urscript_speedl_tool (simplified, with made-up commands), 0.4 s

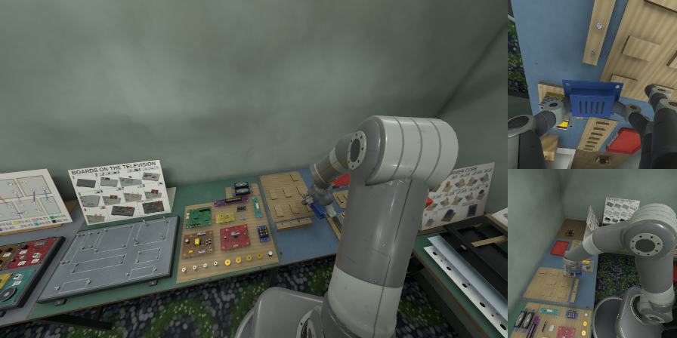R 332 711 488, 25 96 10, -38 0 92, 62, tips 0 -45 172, 30 95 177, 0 40 174, -30 94 177. Base. Camera 824, 0 68 73, 100 0 0

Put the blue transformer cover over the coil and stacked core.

speedl(in_tool([-0.187, -0.158, 0.063, 0.09, 0.00, 0.35]), a=5)
rq_move(176)
set_thumb([0.000, 0.000, 0.000])
set_index([0.000, 0.000, 0.000])
set_middle([0.000, 0.000, 0.000])
set_ring([0.000, 0.000, 0.000])
set_base([0.000, 0.000, 0.000])
